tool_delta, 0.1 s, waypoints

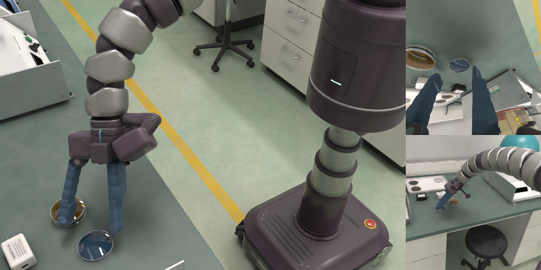R -176 646 465, 1 85 -52, 99 -10 -14, 89. Camera 705, 0 66 75, 100 0 0

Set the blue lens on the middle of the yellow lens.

R500499504501500502500
